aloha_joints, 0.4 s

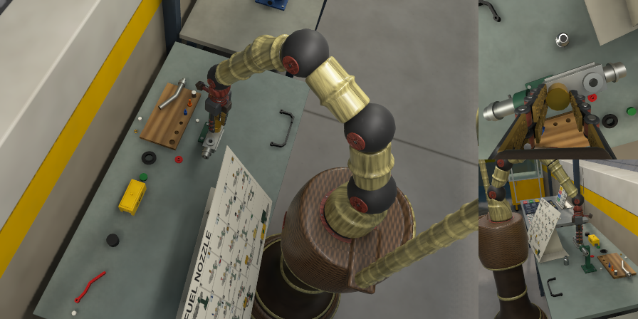R joints 31 26 36 86 1 32 170, 525 -291 215, 0 1 -100, 36 93 1, 37. Torso joints 424. Base. Camera 374 526 1556, 2 -46 -89, -97 -23 9
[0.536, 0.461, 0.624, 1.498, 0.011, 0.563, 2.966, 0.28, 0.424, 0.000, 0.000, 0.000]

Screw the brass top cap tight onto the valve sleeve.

[0.536, 0.461, 0.623, 1.496, 0.007, 0.564, 2.970, 0.39, 0.424, 0.000, 0.000, 0.000]
